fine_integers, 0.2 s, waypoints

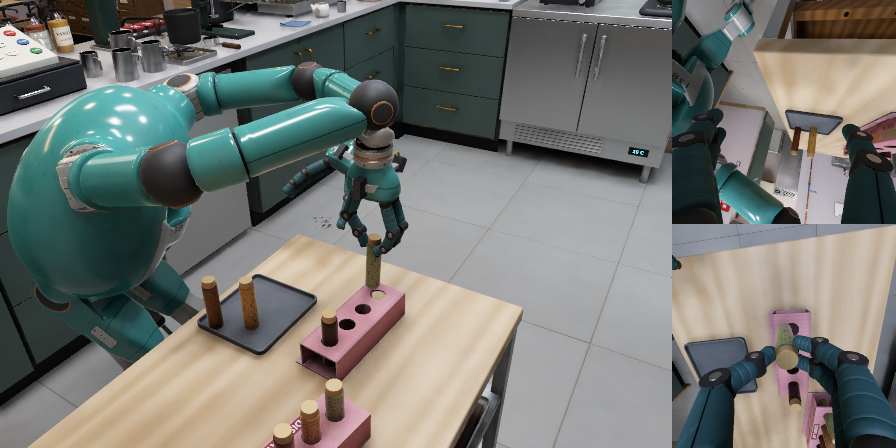R 614 -311 989, 0 0 -100, 87 -48 0, 16, tips 0 -16 144, 12 17 146, -12 16 145. L 482 -101 937, -51 -53 -67, 81 -57 -17, 126, tips 0 75 145, 12 -74 147, -12 -74 147. Base. Camera 671 -1083 1491, -13 85 -52, 99 13 -3
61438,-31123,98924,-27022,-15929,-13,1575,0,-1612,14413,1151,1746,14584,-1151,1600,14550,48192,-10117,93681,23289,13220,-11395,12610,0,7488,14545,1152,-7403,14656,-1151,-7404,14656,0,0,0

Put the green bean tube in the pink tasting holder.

62514,-32211,98724,-27027,-15921,8,91,0,-471,13930,1151,757,14229,-1152,749,14224,48216,-10124,93670,23289,13221,-11398,12610,0,7433,14577,1152,-7403,14656,-1151,-7404,14656,20,-9,0
